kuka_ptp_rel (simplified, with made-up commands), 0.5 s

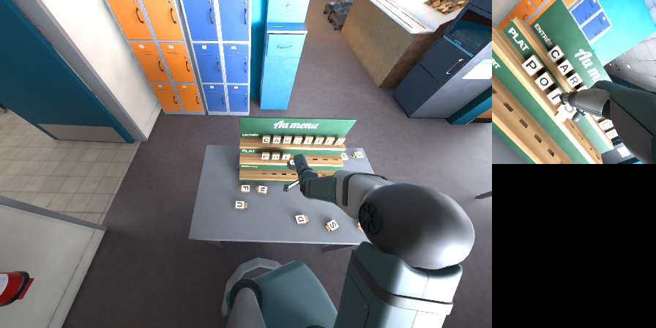R joints -62 39 116 -35 -12, 335 542 159, 30 29 -91, 27 89 37, 0, tips 53 64 109, 21 42 64, 4 53 120. Torso joints 710. Base. Head 70 58. Camera -36 238 828, 18 50 -84, 94 -34 0

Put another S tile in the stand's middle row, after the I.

PTP_REL {A1 2.86, A2 8.25, A3 -7.44, A4 -9.42, A5 17.16}
